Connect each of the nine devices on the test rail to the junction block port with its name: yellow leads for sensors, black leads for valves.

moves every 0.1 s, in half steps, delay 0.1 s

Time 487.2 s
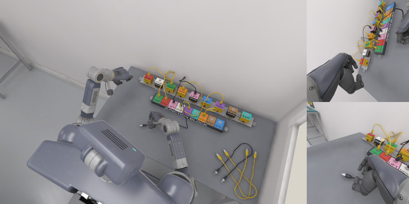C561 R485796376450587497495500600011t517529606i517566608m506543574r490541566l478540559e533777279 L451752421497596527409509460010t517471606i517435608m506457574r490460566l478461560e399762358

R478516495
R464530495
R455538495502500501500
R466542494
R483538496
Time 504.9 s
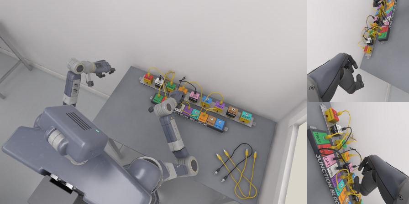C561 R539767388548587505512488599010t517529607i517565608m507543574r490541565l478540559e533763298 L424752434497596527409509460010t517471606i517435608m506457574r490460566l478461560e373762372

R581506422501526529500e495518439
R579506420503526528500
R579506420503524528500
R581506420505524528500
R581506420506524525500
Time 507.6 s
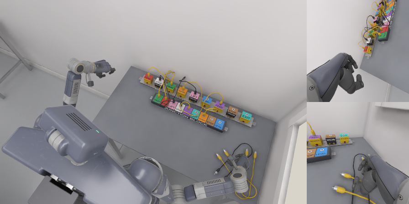C561 R602797322478587545589500545010t517529607i517565608m507543574r490541565l478540559e518774269 L424752434497596527409509460010t517471606i517435608m506457574r490460566l478461560e373762372

hold
hold
R494506508
R488514519
R482526533500498500500
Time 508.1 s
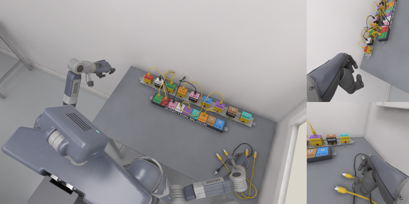C561 R601799324478587545589500545010t517529607i517565608m507543574r490541565l478540559e517774270 L424751434497596527409509460010t517471606i517435608m506457574r490460566l478461560e373762372

R478534543
R482538533500498500500
R490538517
R495528505
R498516499
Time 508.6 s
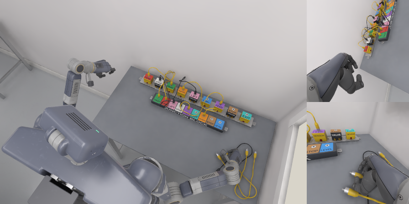C561 R598809331477587544589500546010t517529606i517565608m507543574r490541565l478540559e514776272 L424752434497596527409509460010t517471606i517435608m506457574r490460566l478461560e373762372

R498506499
R498502499
Rm499501501
hold
Rt500504500i500496500
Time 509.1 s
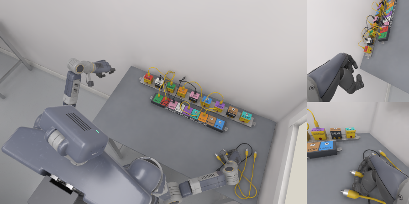C561 R598809331477587544589500546010t517529606i517565608m506544573r490541565l478540559e514776272 L424752434497596527409509460010t517471606i517435608m506457574r490460566l478461560e373762372

Rt500505500i500495500m500500501
Ri501495500
Rt500498500i501495500
Ri501495500
Rt500500499i500498499
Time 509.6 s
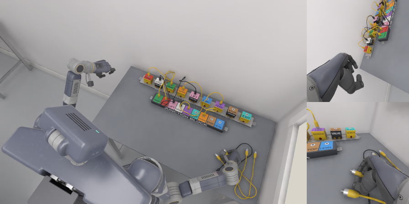C561 R598809331477587544589500546006t518530607i519558608m506544574r490541565l478540559e514776272 L424752434497596527409509460010t517471606i517435608m506457574r490460566l478461560e373762372

Rt500508497i501493496m500500498r500500498l501500499
Rt501514494i502489493m500500497r500500497l501500497
Rt501515493i502487493m500500497
Rm500500497r500500497l500500498
Rm500500497r500500497l500500498
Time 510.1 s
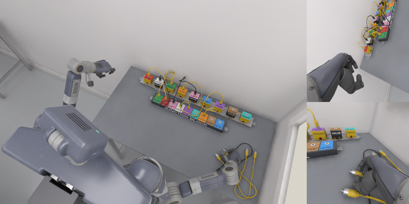C561 R597809331477587544589500546002t517533606i525557608m506544569r490541562l479540556e514776272 L424752434497596527409509460010t517471606i517435608m506457574r490460566l478461560e373762372

Rt502514493m500500497l500500498
Rm500500497r500500497l501501498
R501500498
Rt502514492m500500497r500501497l500501498
hold
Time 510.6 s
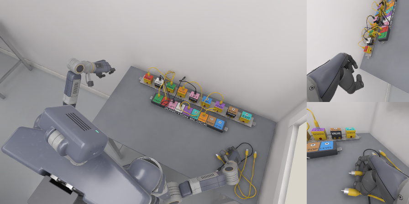C561 R598809331477587544589500546001t516534606i526556608m506544566r490541558l479541553e514776272 L424752434497596527409509460010t517471606i517435608m506457574r490460566l478461560e373762372

hold
Rt503514492m500501498r499501499l500501498
hold
R500500500t504520488i496483489r500501499
R498498500t505521486i497481487r500501499
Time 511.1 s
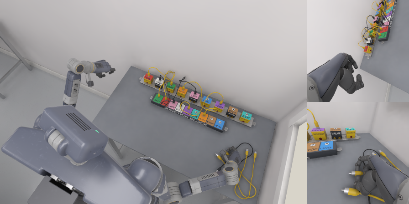C561 R598809331477587544589500546001t515535606i524557608m506545563r490542556l478542551e514776272 L424752434497596527409509460010t517471606i517435608m506457574r490460566l478461560e373762372

R493494506t505522486
R487488516500496500500i503479485
R479486524500490500500e505496497
R471490532502482500500
R464492538502476500500
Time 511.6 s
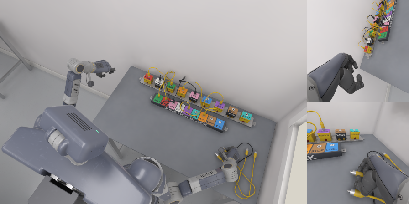C561 R592807338473586542584500555001t515535606i519557608m506545563r490543556l478542551e514776272 L424751434497596527409509460010t517471606i517435608m506457574r490460566l478461560e373762372

R461494541500474500500
R456496540500476500500
R448498538500478500500
R441496535500482502500
R436496534500484502500
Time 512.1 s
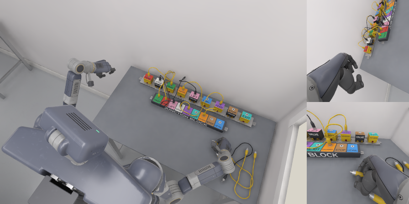C561 R580806347465586536572500570001t515535606i519557608m506545563r490543556l478542551e513776274 L424752434497596527409509460010t517471606i517435608m506457574r490460566l478461560e373762372

R436496534502484500500
R435498535502484500500
R435498535500484500500
R436498534500484500500
R435498535500486500500e485504500
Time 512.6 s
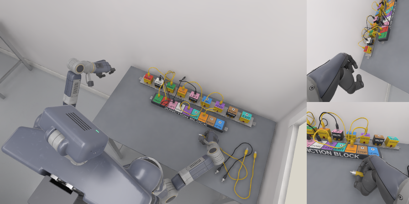C561 R562806358460586530560500580001t515535606i519557608m506545563r490543556l478542551e507779276 L424752434497596527409509460010t517471606i517435608m506457574r490460566l478461560e373762372

R431498536500490500500
R428498534500492500500
R426496533500492502500
R426496533500494502500
R424498533500494500500
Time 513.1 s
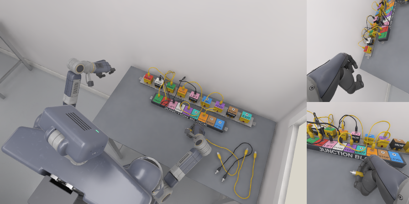C561 R542805368457586527553500585001t515535606i519557608m506545563r490543556l478542551e499780276 L424752434497596527409509460010t517471606i517435608m506457574r490460566l478461560e373762372

R424498533502494500500
R426498533502494500500
R428498533500494500500
R432498532500494500500
R446498524
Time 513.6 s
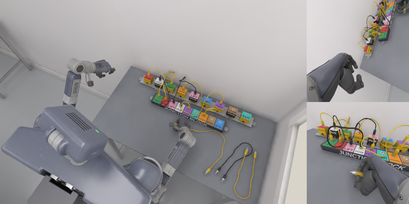C561 R522805377456587524548500588001t515535606i519557608m506545563r490543556l478542551e494781277 L424752434497596527409509460010t517471606i517435608m506457574r490460566l478461560e373762372

R466498513
R485498506
R496500501
R500500498500498500500
hold
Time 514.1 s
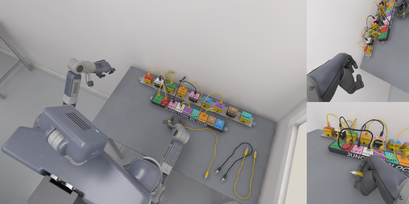C561 R517805380456587524547500588001t515535606i519557608m506545563r490543556l478542551e493781277 L424752434497596527409509460010t517471606i517435608m506457574r490460566l478461560e373762372

hold
hold
hold
R503500497
hold
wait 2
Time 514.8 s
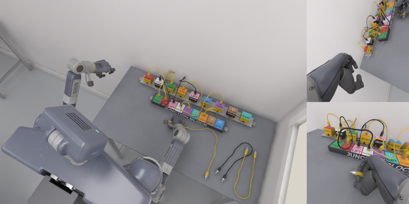C561 R517805380456586524547500588001t515535606i519557608m506545563r490543556l478542551e493781277 L424752434497596527409509460010t517471606i517435608m506457574r490460566l478461560e373762372

R499494496
R501486496
R505472495
R509456494
R511446495499500494500e541496506
R514444499495498487500e554494509
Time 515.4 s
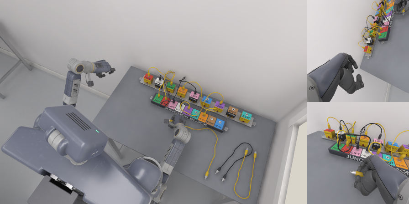C561 R519798379456587524547500588001t515535606i519557608m506545563r490543556l478542551e498781278 L424752434497596527409509460010t517471606i517435608m506457574r490460566l478461560e373762372

R517446502491496480500
R516446508489496472500
R519446510490496468500
R519448510489496466500
R519452510487496464500
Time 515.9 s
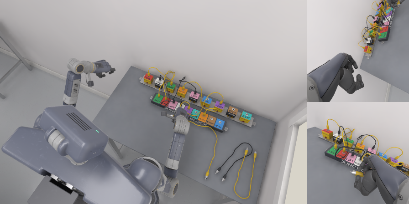C561 R525783380479597514544497590001t515535606i519557608m506545563r490543556l478542551e515776285 L424752434497596527409509460010t517471606i517435608m506457574r490460566l478461560e373762372

R523456509489496464500
R528466512489496466500
R533476515489496466500
R537484516489496466500e537470526
R539488515491496465500e532472521
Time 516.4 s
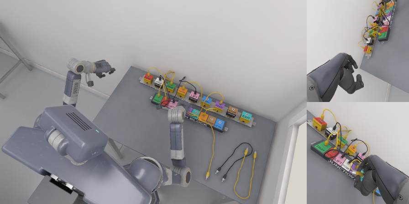C561 R534774384512599503539493592001t515535606i519557608m506545563r490543556l478542551e528767294 L424752434497596527409509460010t517471606i517435608m506457574r490460566l478461560e373762372

R539488515491498463500e526476520
R539488515491498463500e522478521
R539490515493498465500e519480518
R539490515493498465500
R539490515493498465500
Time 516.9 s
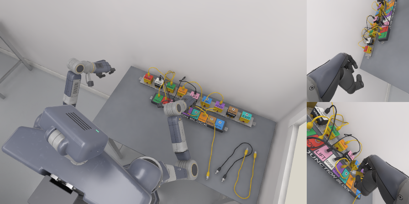C561 R546771388545589495534488593001t515535606i519557608m506545563r490543556l478542551e534762299 L424752434497596527409509460010t517471606i517435608m506457574r490460566l478461560e373762372

R539490515493500465500
R539492515493500463500
R539500515495500462500
R530520511495500464500
R520540507496500466500
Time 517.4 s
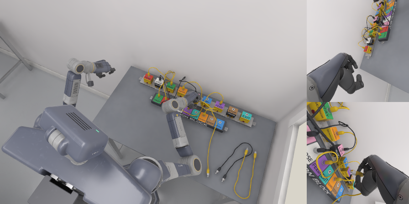C561 R558769393573568489529484594001t515535606i519557608m506545563r490543556l478542551e536759301 L424752434497596527409509460010t517471606i517435608m506457574r490460566l478461560e373762372

R514556505496500466500e493508496
R509560502497500470500
R504542501498500482500
R502520500498500490500
R501506498
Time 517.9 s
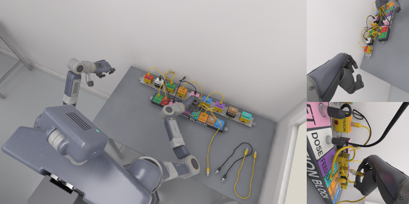C561 R562781394587547487525481595001t515535606i519557608m506545563r490543556l478542551e534761301 L424752434497596527409509460010t517471606i517435608m506457574r490460566l478461560e373762372

R499502496
hold
hold
hold
Rt505520488i504480487
Rt505519488i504481487
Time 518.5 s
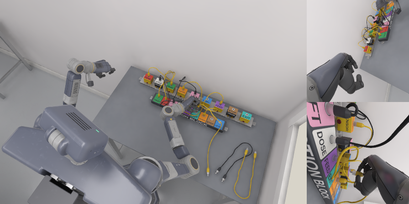C561 R562782394588546486524481595002t515534606i519557608m506545563r490543556l478542551e534761301 L424752434497596527409509460010t517471606i517435608m506457574r490460566l478461560e373762372

Rt505519489i504482488
Rt504518490i503482489
hold
Rt504517490i504483489
Ri503483489
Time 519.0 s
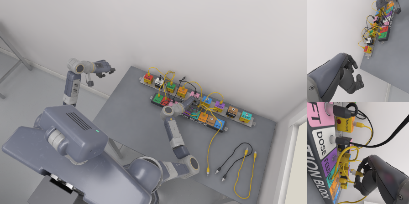C561 R562782394588546486524481595002t516534606i518557608m506545563r490543556l478542551e534761301 L424752434497596527409509460010t517471606i517435608m506457574r490460566l478461560e373762372

hold
hold
R500512498498500500500
R499526496494500501500
R497538495490500500500
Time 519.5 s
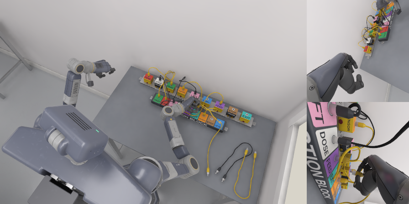C561 R562785394588546485525484596002t516534606i519557608m506545563r490543556l478542551e533762301 L424752434497596527409509460010t517471606i517435608m506457574r490460566l478461560e373762372

R497546497490500500500
R497540497494500501500
R499528496
R501518496
R503512495
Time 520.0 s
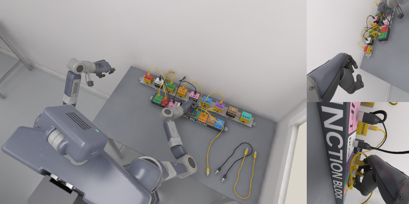C561 R561794394587546483525488596002t515534606i518557608m506545563r490543556l478542551e531763302 L424752434497596527409509460010t517471606i517435608m506457574r490460566l478461560e373762372

R503512495
hold
hold
R503514495t504519488i504481487
R502520493t505524484i505477483
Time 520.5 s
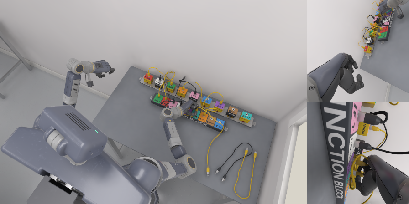C561 R561795394587546483525488596002t514534606i519557608m506545563r490543556l478542551e531763302 L424752434497596527409509460010t517471606i517435608m506457574r490460566l478461560e373762372

R502524493t506525483i506476482
R502528491
R502530491e500500500
R502528491
R502526491496500501500
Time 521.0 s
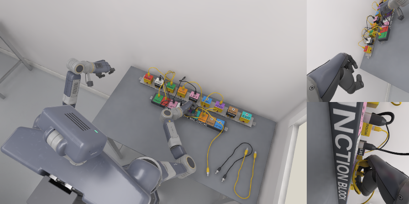C561 R561796394587546484525487596001t513535606i518558608m506545563r490543556l478542551e531763302 L424751434498596527409509460010t517471606i517435608m506457574r490460566l478461560e373762372

R502526491
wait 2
R502518491
R500510494
R501502496
R501494496
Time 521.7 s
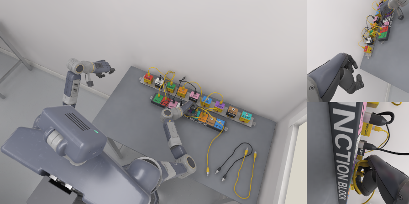C561 R561796394587546483525488596001t513535606i518557608m506545563r490543556l478542551e531763302 L424752434497596527409509460010t517471606i517435608m506457574r490460566l478461560e373762372

R501494496
hold
Rt506523485i505477484
Rt507526482i506475481
Rt506526482
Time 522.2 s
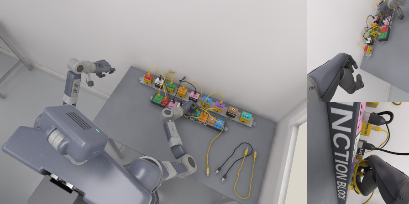C561 R561796394587546483525489596001t515535607i519557608m506545563r490543556l478542551e531763302 L424752434497596527409509460010t517471606i517435608m506457574r490460566l478461560e373762372

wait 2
Ri506476481
Rt505519488i504482487m500500503r500499502l500499501
Rt503506497i501496496m500499506r500499504l501498505
Rt502496500i499507499m500497509r500497507l500499506
Rt502494501i499508499m500500504r500498507l501498507
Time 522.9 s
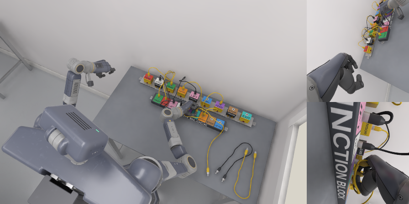C561 R561796393587546482525489596003t516533607i518559608m506543569r490541560l478540555e531763302 L424752434497596527409509460010t517471606i517435608m506457574r490460566l478461560e373762372

Rt502494501i499508500m500500502r500499505
Rt501497499i500503500m500500502
Rm500500504r500500501l500500501
Rt500501499i500499500r500500501
R499496496
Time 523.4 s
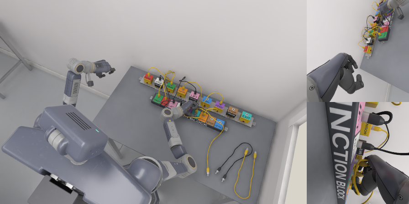C561 R561795394587546483525489596011t518528606i518566607m506543574r490540566l479539560e531763302 L424752434497596527409509460010t517471606i517435608m506457574r490460566l478461560e373762372

R497492497
R489482499
R480468503
R468456504
R458448506
